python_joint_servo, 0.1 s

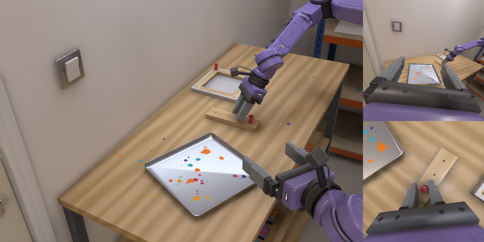R joints 86 53 74 111 43 61 31, 542 -162 42, 43 18 -88, 39 -92 0, 30. L joints 123 114 60 112 -4 -62 114, 460 380 300, 60 -80 -7, -80 -60 -5, 94. Torso joints 786. Base. Camera 503 1014 819, 17 -81 -56, -98 -17 -5
right.servo_j([1.499, 0.925, 1.293, 1.937, 0.755, 1.061, 0.534])
right.gripper.move(0.030)
left.servo_j([2.149, 1.986, 1.051, 1.952, -0.073, -1.080, 1.990])
left.gripper.move(0.094)
torso.move(0.786)
base.move(0.000, 0.000, 0.000)

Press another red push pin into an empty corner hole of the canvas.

right.servo_j([1.497, 0.925, 1.293, 1.936, 0.753, 1.059, 0.535])
left.servo_j([2.149, 1.985, 1.050, 1.952, -0.072, -1.079, 1.989])
